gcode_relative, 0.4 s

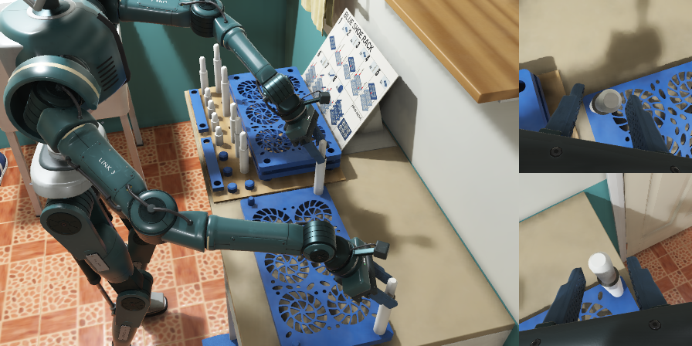R 689 -520 181, 71 -9 -70, -12 -99 0, 48. L 629 -90 180, 53 -21 -82, -36 -93 0, 47. Base. Camera 390 -1112 1086, 5 73 -69, 100 -8 -1

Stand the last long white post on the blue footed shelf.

T1 G91 G1 X-3.2 Y0.6 Z9.3
T2 G91 G1 X-1.1 Y-0.1 Z6.5
